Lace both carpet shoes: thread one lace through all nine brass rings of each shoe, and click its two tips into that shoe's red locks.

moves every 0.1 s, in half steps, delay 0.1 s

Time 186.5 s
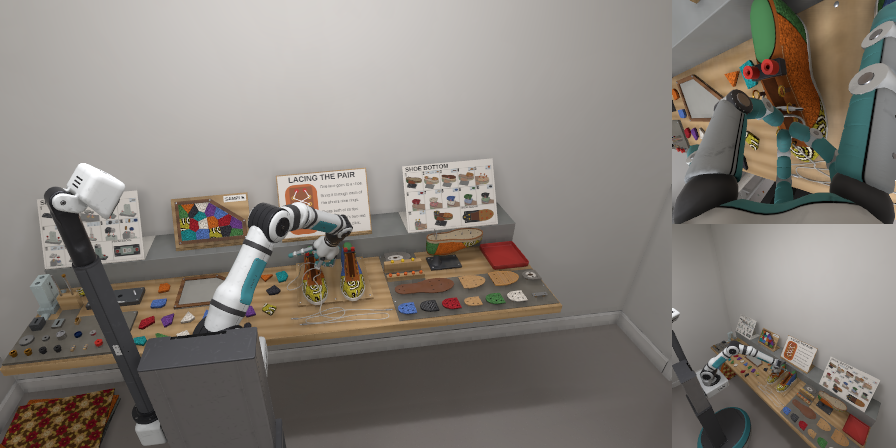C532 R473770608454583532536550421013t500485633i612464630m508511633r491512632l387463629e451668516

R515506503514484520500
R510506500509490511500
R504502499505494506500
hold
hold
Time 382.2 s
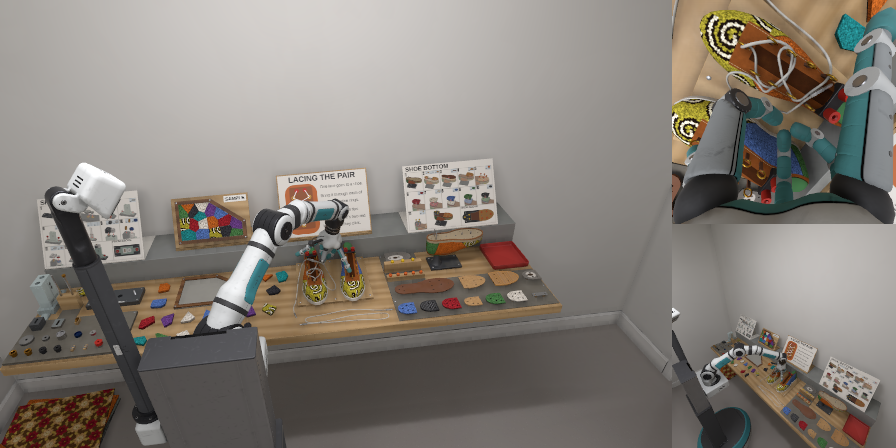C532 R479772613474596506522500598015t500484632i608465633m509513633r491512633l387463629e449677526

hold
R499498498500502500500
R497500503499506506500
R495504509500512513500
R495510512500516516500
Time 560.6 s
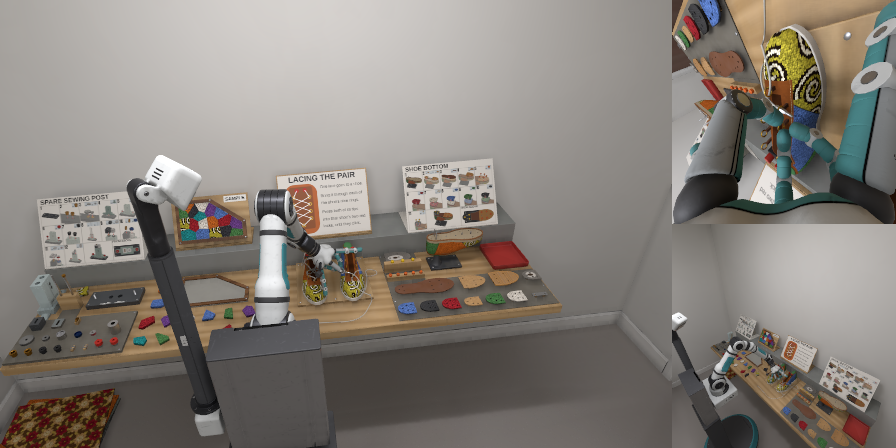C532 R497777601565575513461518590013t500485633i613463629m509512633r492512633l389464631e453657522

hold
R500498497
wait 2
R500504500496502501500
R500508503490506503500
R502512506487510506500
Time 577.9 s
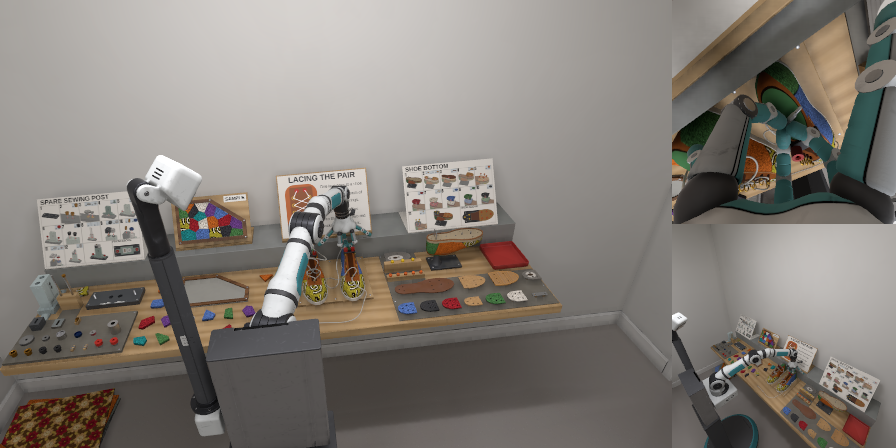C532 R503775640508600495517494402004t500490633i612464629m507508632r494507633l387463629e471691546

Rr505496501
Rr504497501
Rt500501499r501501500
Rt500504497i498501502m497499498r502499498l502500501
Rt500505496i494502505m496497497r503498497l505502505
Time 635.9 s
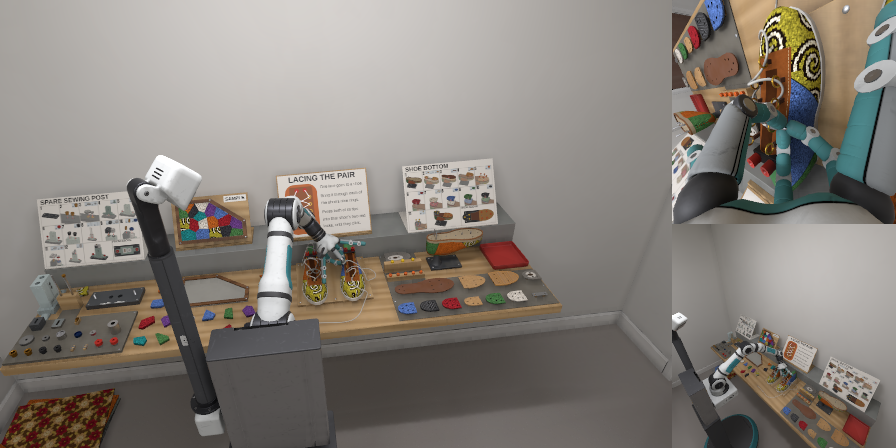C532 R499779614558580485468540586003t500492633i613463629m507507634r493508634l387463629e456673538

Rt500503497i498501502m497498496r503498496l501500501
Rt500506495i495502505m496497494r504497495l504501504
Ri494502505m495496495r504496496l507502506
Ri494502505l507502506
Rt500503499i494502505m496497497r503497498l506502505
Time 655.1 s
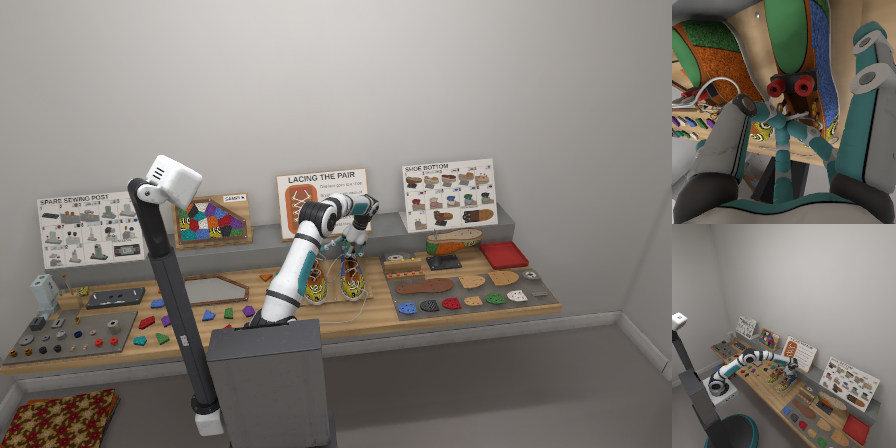C532 R503771617464593501545519413001t500490634i601467638m507508634r496502635l394466636e482674532

R504498499502494506500
R506500501501494504500
R508502501501496502500
R508502501503498500500
R510502502503500497500
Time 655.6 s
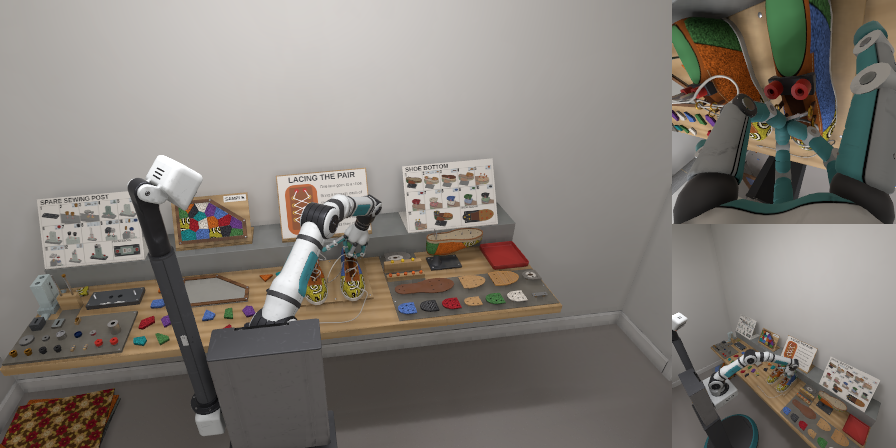C532 R505771618462592502548521415001t500490634i601467638m507508634r496502635l394466636e484677533

hold
hold
hold
hold
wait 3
R500498497503502497500
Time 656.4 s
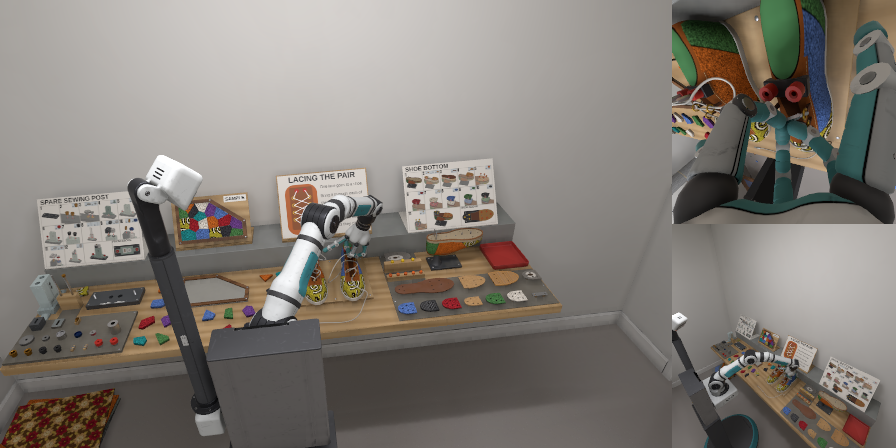C532 R505772618463593502548521415001t500490634i601467638m507508634r496502635l394466636e484677533

R502500499505502493500
R502500499505502491500
R502502499505504491500
R503500500506504492500
R503500500506502492500
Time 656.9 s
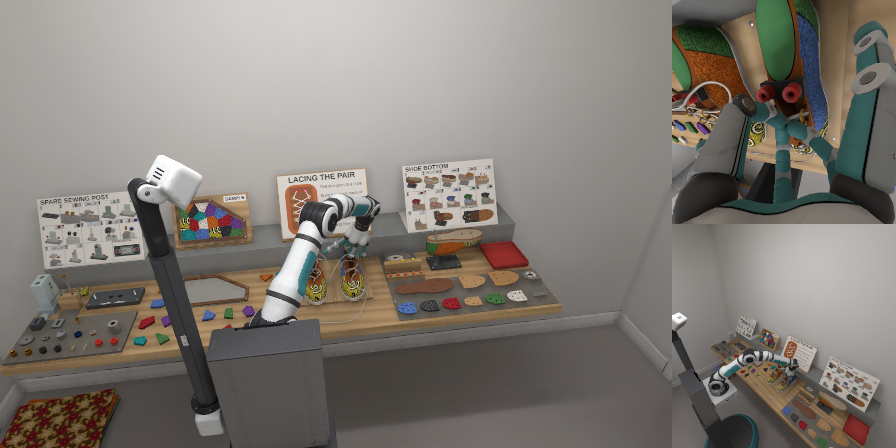C532 R506772619468595506548522415001t500490634i601467638m507508634r496502635l394466636e483674531

R502500499506502492500
R502500499508504491500
R504500499507504489500
R504500499505502491500
R504500502506502492500
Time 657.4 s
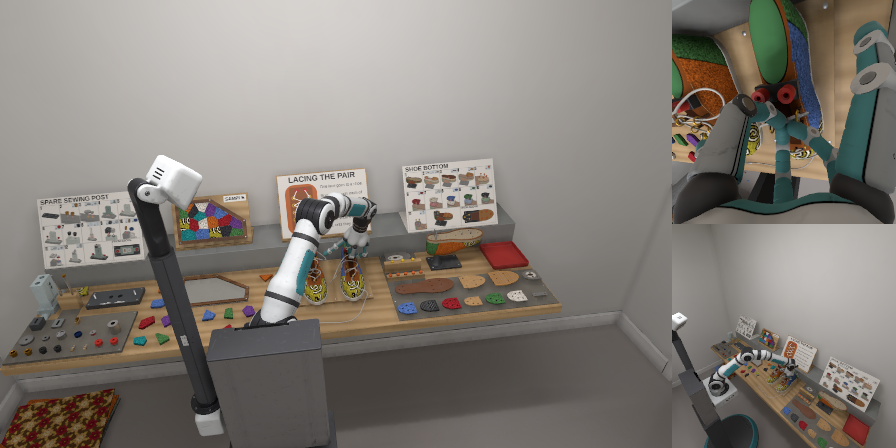C532 R507773619476596513547523415001t500490634i601467638m507508634r496502635l394466636e481670528

R506500501506502492500
R506500501503502495500
Rt500504497
Ri499500501r503498498
Rt500505496i497501502m498496497r504498497l501500501
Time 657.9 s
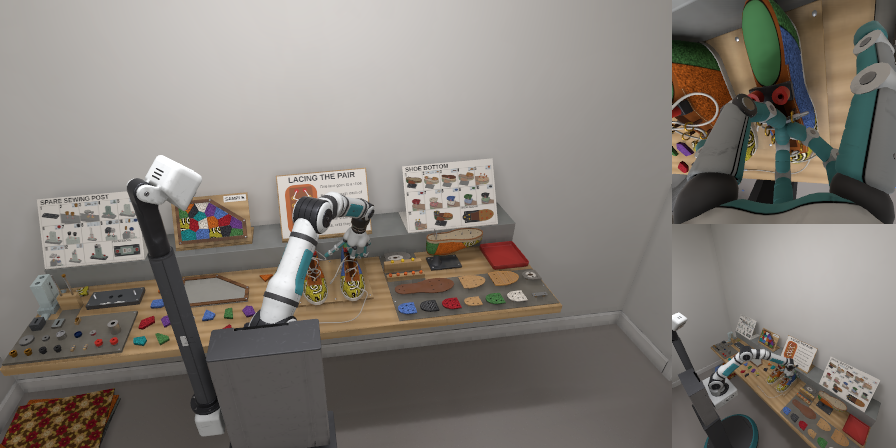C532 R509773620481597517547523415001t500490634i601467638m506509633r496502635l394466636e480668527

R500498500
Rt500503497i501499499m499498498r502501498l499499499
Rt500498498i508497495m501501499r498506498l495498496
Rt500496499i510497493m503503499r495510500
Rt500495500i510497492m503502500r496509499l496499496
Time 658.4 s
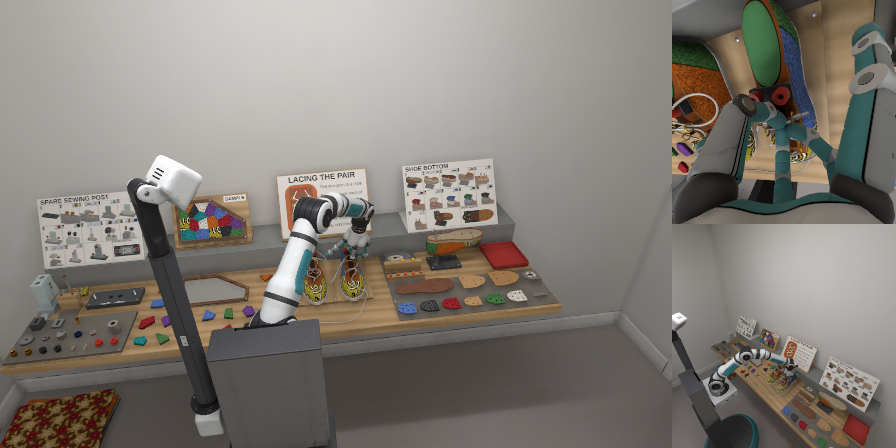C532 R509773620481597517547523415002t500490633i602467638m506510633r495503633l394465635e479668527

Rm502501500r498506500l496499497
R500496497i504499497
R500486497501500502500i504499496
R503478497502500506500l497499497
R513478497506498513500
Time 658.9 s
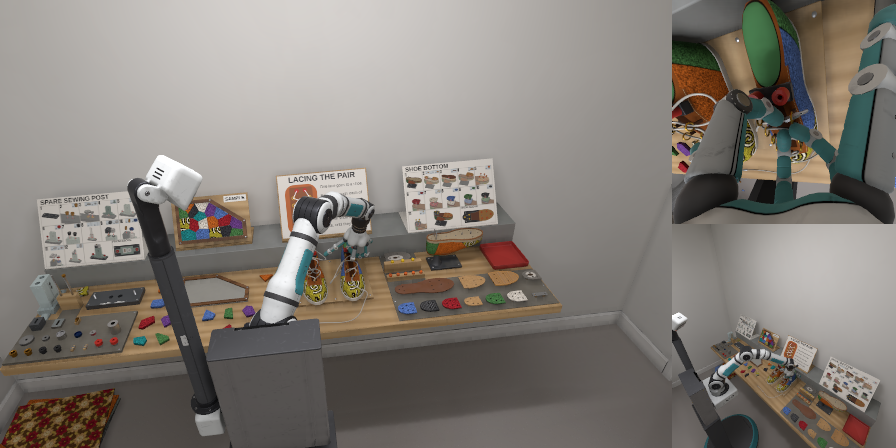C532 R509772620480597517547524415013t500485633i611464631m508512633r492512633l389464631e480668527

R517484496509496521500
R520490496513496525500
R517496496513494528500
R512498495512494524500
R506496498511496519500
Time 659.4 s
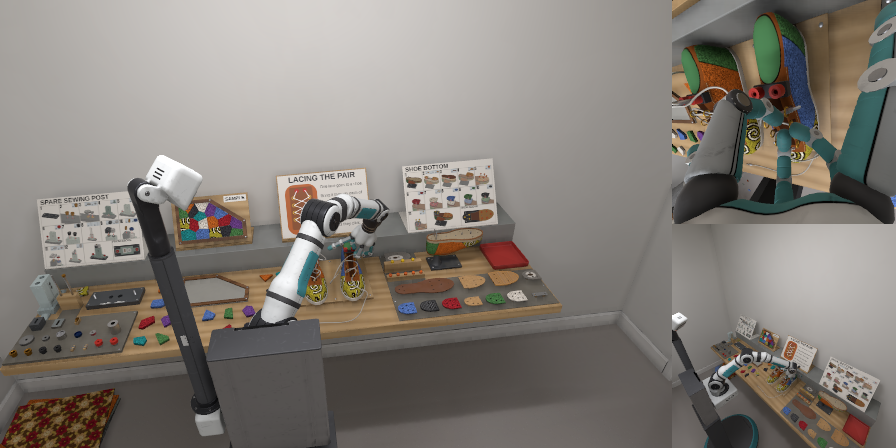C532 R512769620463590524544540419013t500485633i612464629m509512633r492512633l387463629e486671526

R506496498511496519500
R507496499509494521500
R509498498508494519500
R509498498508494516500
R509500498506496513500
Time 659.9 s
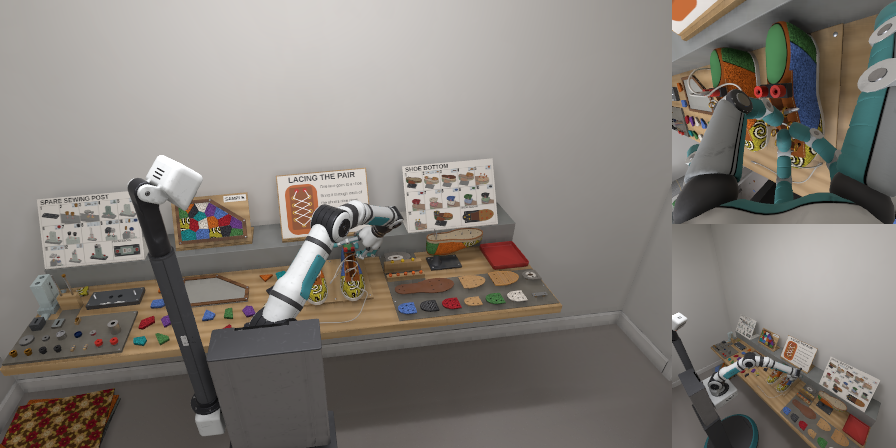C532 R514768620445578529539555426013t500485633i612464629m509512633r492512633l387463629e494678527

R509502498503496510500
R504502499
R500500497501500502500
hold
hold
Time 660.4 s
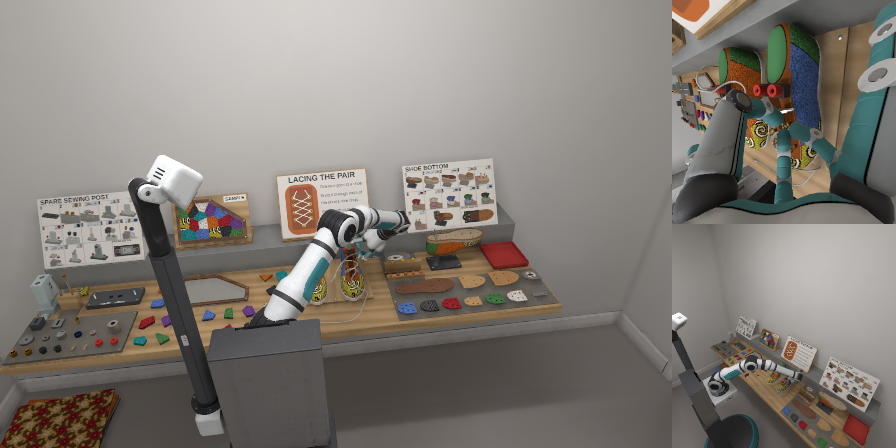C532 R516769620439574530537559428013t500485633i612464629m509512633r492512633l387463629e497681528

hold
R498508507503500503500
R496518514504498505500
R490524513
R486524509501500502500
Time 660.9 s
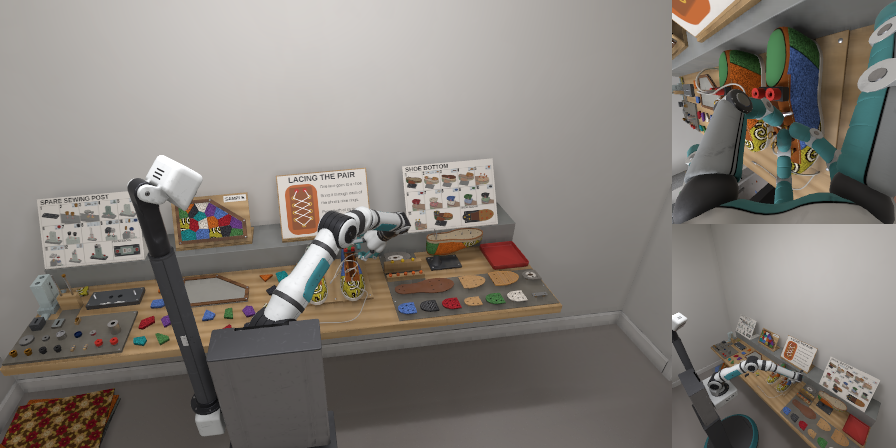C532 R516772622438572531536561429013t500485633i612464629m509512633r492512633l387463629e498685530

R487520503
R490514500
hold
hold
Rt500502500m499499500r501498500
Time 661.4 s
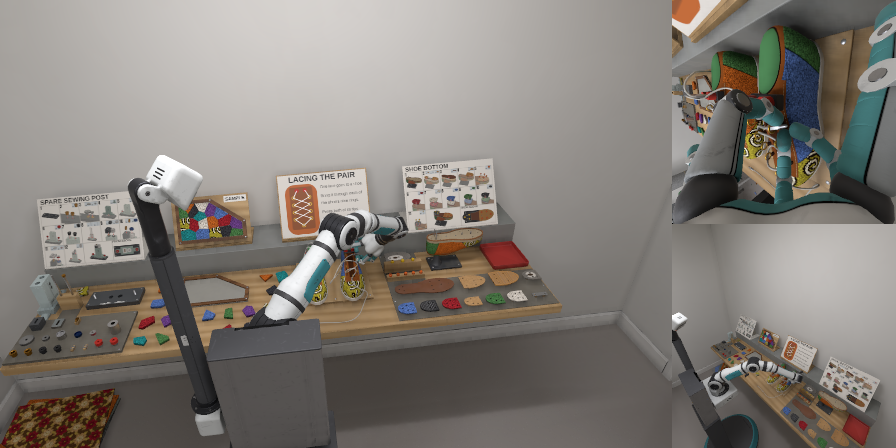C532 R513776623437572531535562430013t500485633i612464629m509512633r492512633l387463629e497686531

Rt500505500m497496500r503496500
Rt500505500r503496500
Rt500505500m497496500r503495500
Rt500505500m496496500r504495500
Rt500500499m499500499
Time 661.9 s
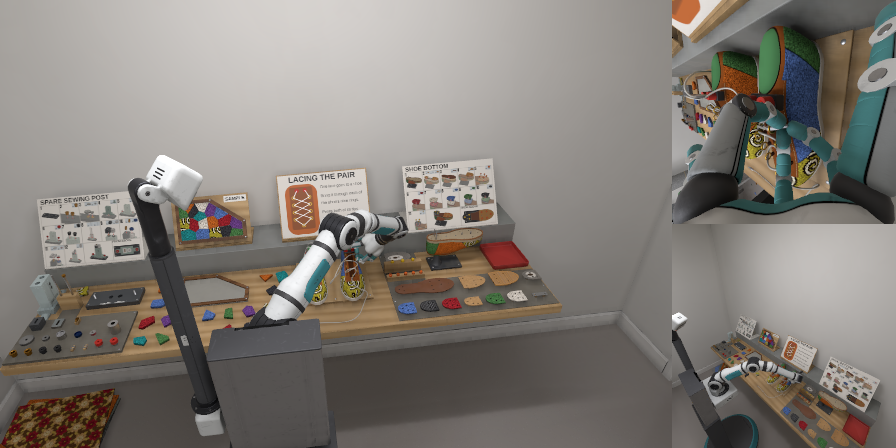C532 R514776623437572531535562430004t500491633i612464629m507508634r493508634l387463629e497686531

Rt500502498i499500501m498498497r502498497l501500501
Rt500504495i496501503m497496495r503497494l505502504
Rt500506495i494502505m495495495r504496494l506502505
Ri494502505l506502505
Rt500505497i494502505l506502505
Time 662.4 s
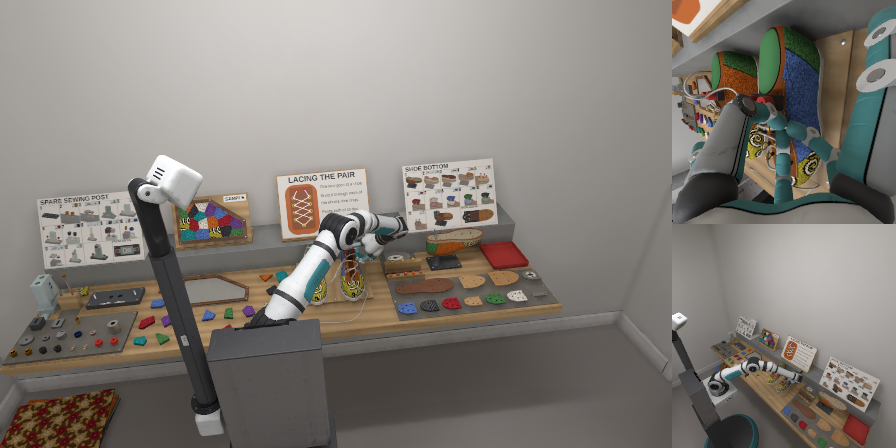C532 R514776623437572531535562430002t500491632i608465633m506507632r494507633l392465633e497686531

Ri494502505l506502505
Ri494502504l506502504
R500498497i494502504l506502504
R508498501503500500500i493502504l507502504
R517496502503502500500i493502504l507502504
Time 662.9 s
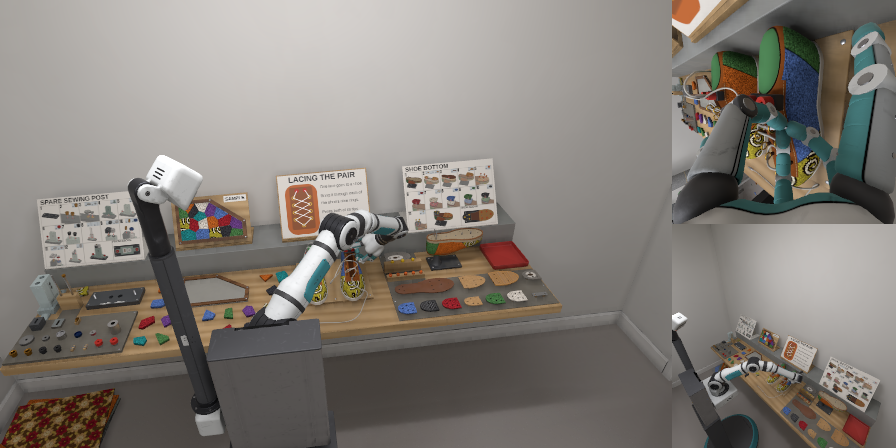C532 R514776624437571532535562430002t500492632i598468640m506507632r494507633l402468640e498686531

R520494502i493502504l507502504
R518488503500504500500i494502503l506502503
R514474501500502497500t500504497i495502503l505502502
R509456498498502491500
R509436498492500478500
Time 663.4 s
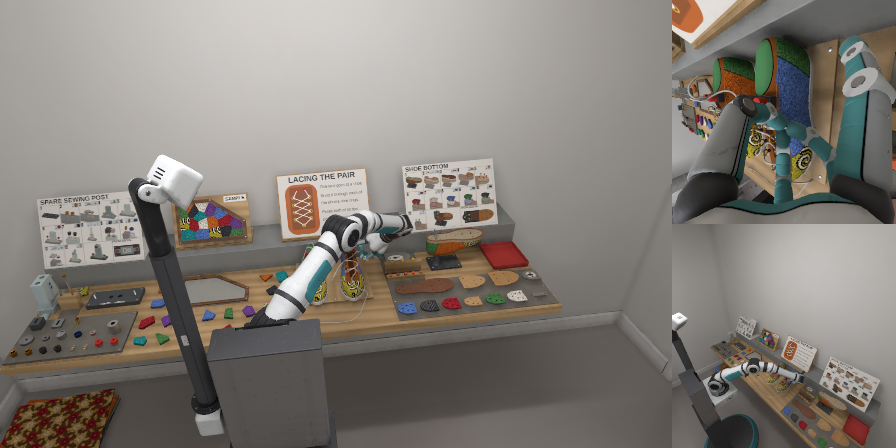C532 R519771625440573533535561429002t500492632i590471645m506507632r494507633l411471645e498686530

R510420497489498462500
R509404498493494451500
R504394499499490446500
R498388504508482441500
R494384505516476440500
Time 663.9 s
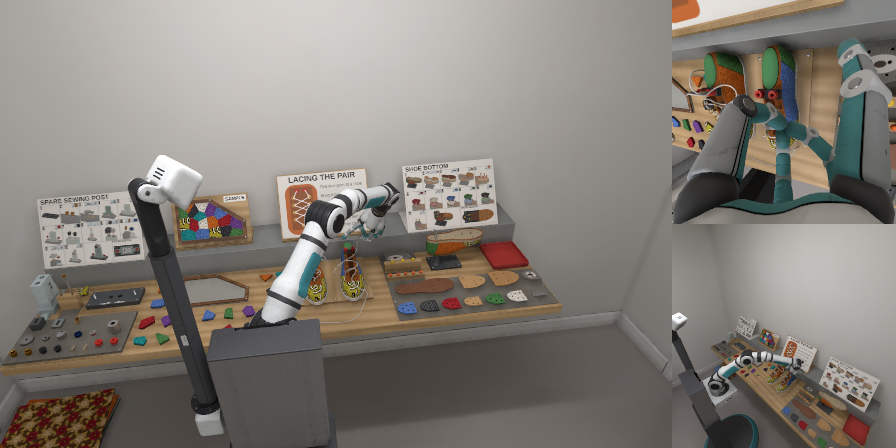C532 R522746625475592528562538432002t500492632i589471645m506507632r494507633l411471645e485667523

R491382505520472439500
R491382505521472441500
R491386505522472445500
R492394506523474452500
R494408505519480461500
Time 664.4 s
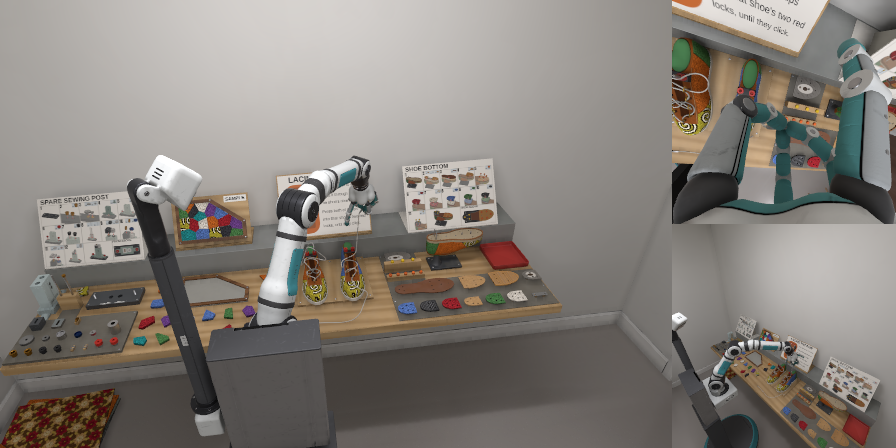C532 R521716627513588545589509456002t500492632i589471645m506507632r494507633l411471645e469650507

R497426503516486469500
R498446501512490477500
R497462500507494484500
R499480498502496490500
hold
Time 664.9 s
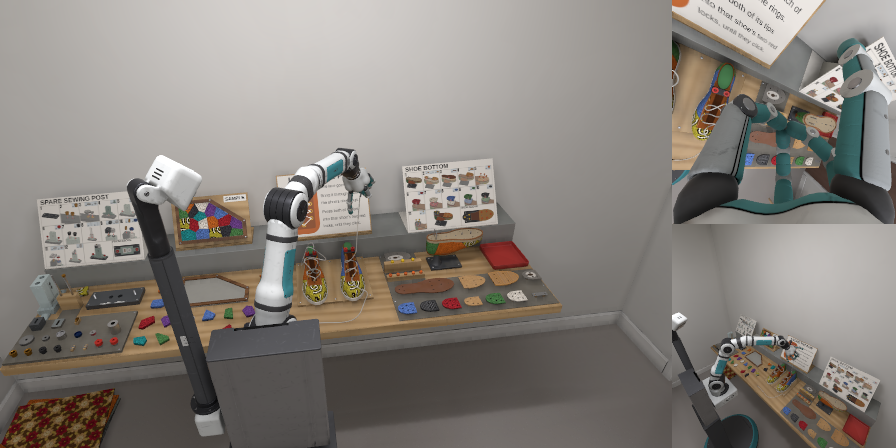C532 R521703628526580555593494465002t500492632i589471645m506507632r494507633l411471645e464646501

hold
hold
hold
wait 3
R504506492498492494500
R505516488491482486500
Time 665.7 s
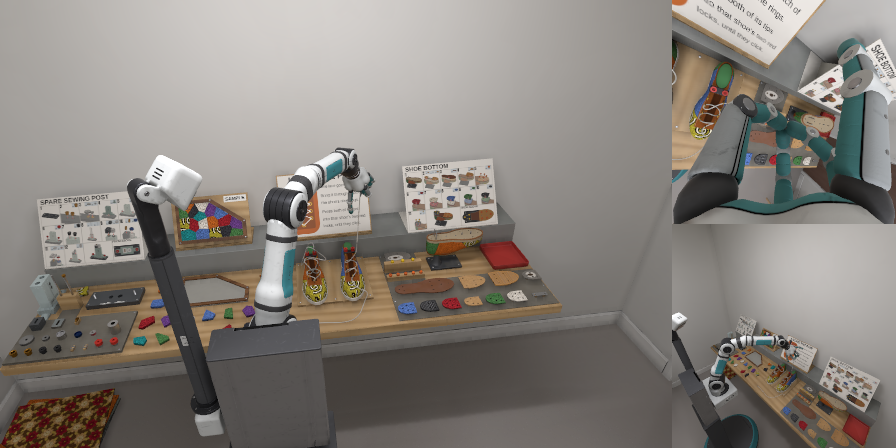C532 R521703628526580555594493465002t500492632i589471645m506507632r494507633l411471645e464646501

R507528481485468479500
R509538477478458474500t500504498m496495496
R511550470472444466500
R513558466468434459500
R515564462466426458500
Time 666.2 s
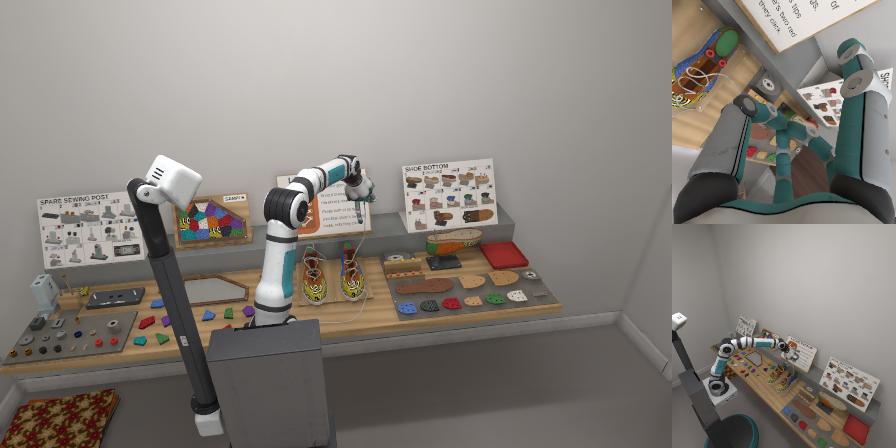C532 R523712623526583550596470500002t500491633i589471645m506507632r494507633l411471645e465646500

R515564462463422458500
R517568460463420458500
R515568459463420458500
R515566459462420461500
R514564460462418464500
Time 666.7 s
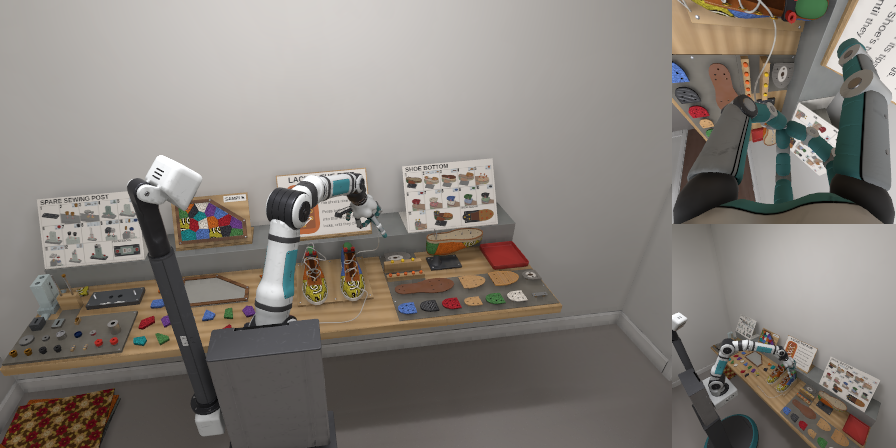C532 R527730613527588540552452571002t500491633i589471645m506507632r494507633l411471645e467647501

R515566462460416468500
R515568462460416468500
R514570460462418469500
R508570460461418472500
R505574459462418477500
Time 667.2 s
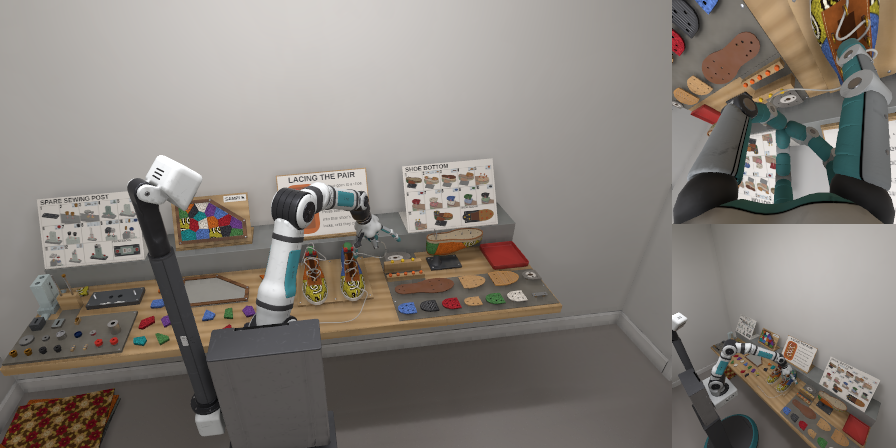C532 R531751602528592527465483592002t500491633i589471645m506507632r494507633l411471645e470649505

R502576462464418478500
R498580460462420479500
R494580461463420481500
R492582462464422485500
R491584464464422485500
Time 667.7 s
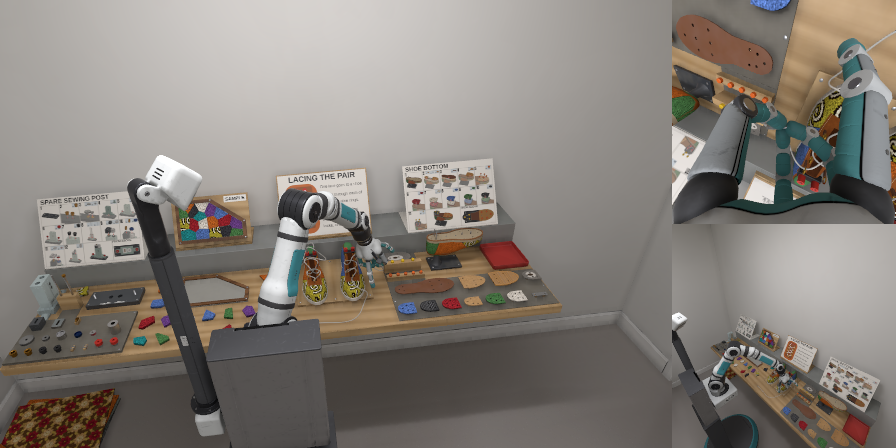C532 R531773592529594516411520541002t500491633i589471645m506507632r494507633l411471645e474653511

R491580464467426488500
R492574465471434490500
R498566463478452492500
R499560462486468496500t500505496m497496496
R502552462493484498500
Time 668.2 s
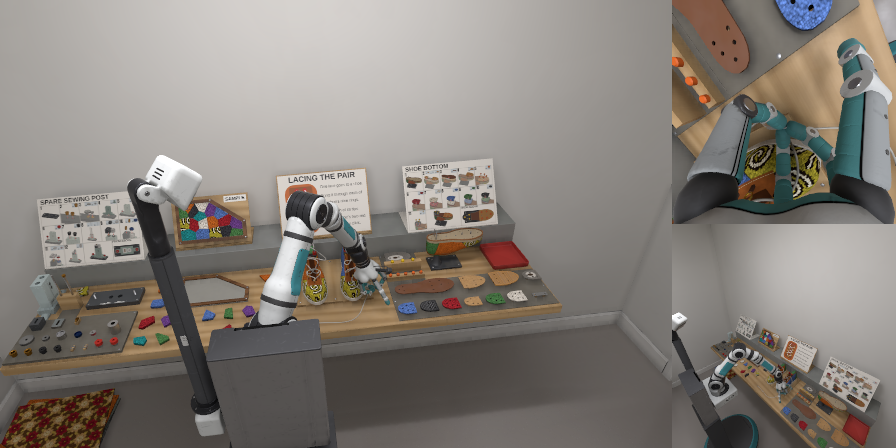C532 R530792583530595509407532482002t500491633i589471645m506507632r494507633l411471645e477658517

R505542465
R503530469
R505518475
R505512478
R503508482t500505496m496496497
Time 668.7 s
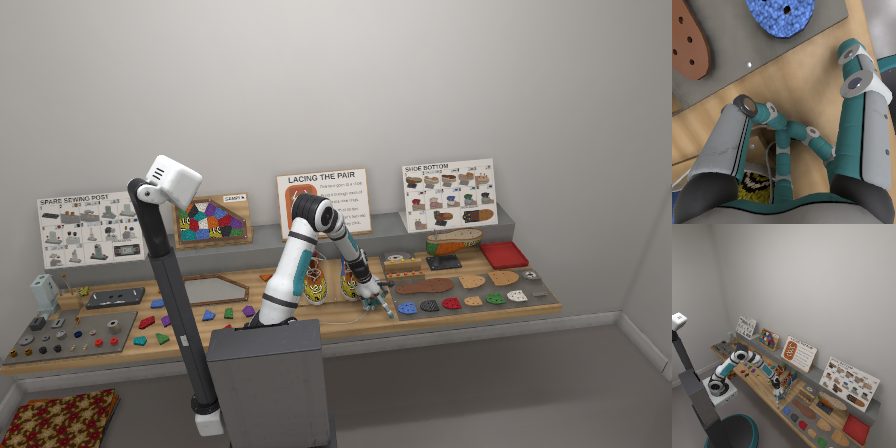C532 R531803574531595508409532475002t500491633i589471645m506507632r494506633l411471645e481661518

R501504489t500503497i506498497m497498498r503498497l494498497
Rt500498499i513495492m500502500r500502499l485495491
Rt500495500i517494490m502504500r498505500l481494488
Rt500495500i518494487m502504500r498505500l483494489
Rt500496500r498506500l489496492
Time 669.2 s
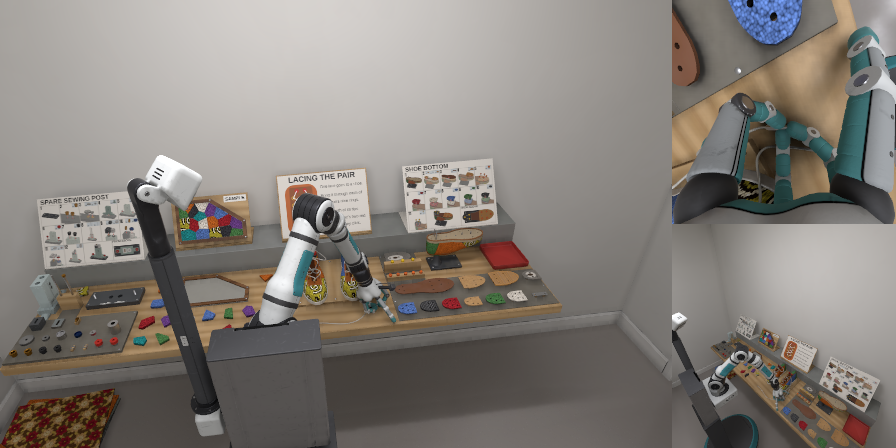C532 R531804573531595508408532475007t500488632i603466637m508509632r493508632l396466636e481661518

Rr498505501l494498495
Rr498505502
Ri501500499
hold
Rr499504502l498499498
